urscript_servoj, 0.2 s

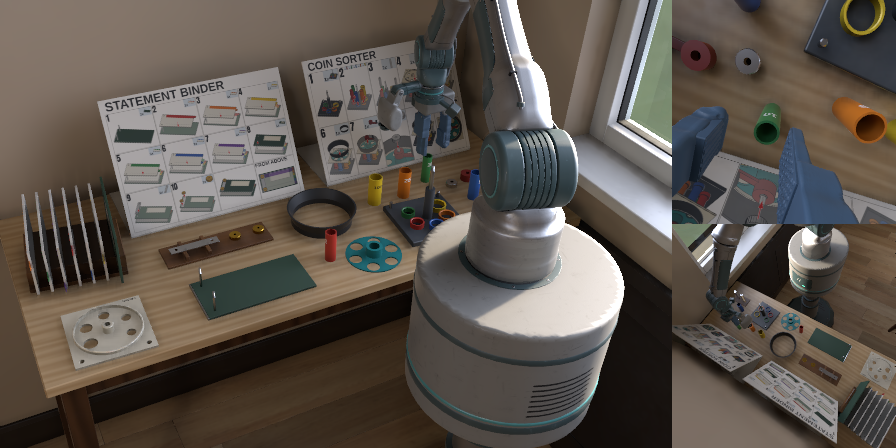R joints 14 53 92 0 35 -22, 611 -147 97, 0 0 -100, -14 99 0, 45. Torso joints 248. Base. Camera -826 689 1076, 74 -32 -59, -37 -93 3
servoj([0.2481, 0.9165, 1.6072, -0.0026, 0.6131, -0.3839])
rq_move(127)
set_torso([0.248])
set_base([0.000, 0.000, 0.0000])

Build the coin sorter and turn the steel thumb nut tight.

servoj([0.2497, 0.9484, 1.5983, -0.0027, 0.5891, -0.3853])
set_base([0.000, 0.000, -0.0001])
